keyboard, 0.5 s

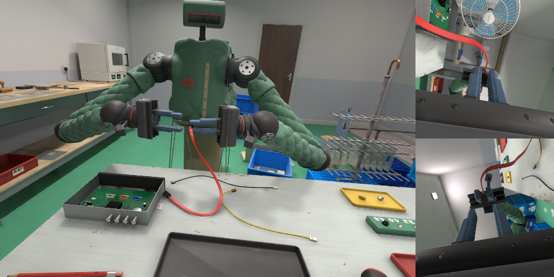R -78 159 577, 96 0 -26, 0 100 0, 30. L -30 160 546, -98 0 -22, 0 -100 0, 13. Camera 331, 2 33 94, 100 -5 0

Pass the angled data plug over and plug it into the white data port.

R> d20 f2 s8 q5 l1 L> x13
